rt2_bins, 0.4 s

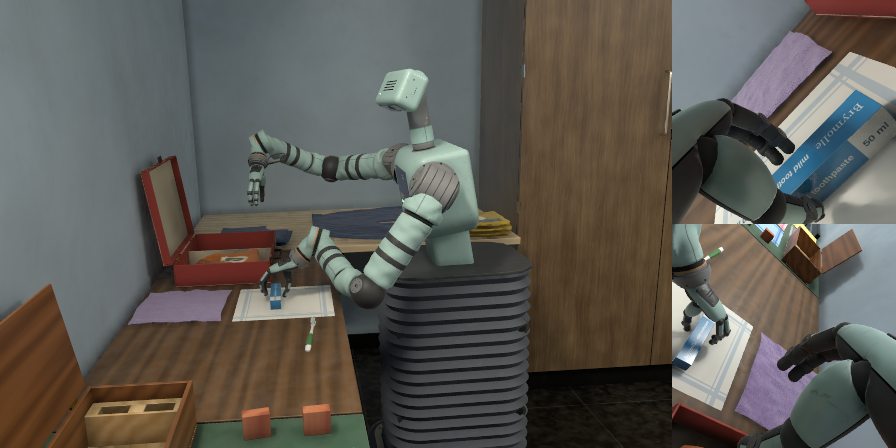R 547 -217 264, 1 6 -100, 25 97 6, 61, tips 13 2 104, 18 76 105, 3 76 105. L 498 -10 27, 20 0 -98, -98 -1 -20, 42, tips 13 -12 105, 18 -67 106, 3 -66 105. Base. Camera 394 1691 625, -5 -97 -23, -100 6 -3

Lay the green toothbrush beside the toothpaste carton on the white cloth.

0 128 128 128 128 128 128 63 128 128 128 128 128 128 128 128 128 127 131 150 128 132 126 122 128 128 128 128 128 128 128 128 128 128 128 128
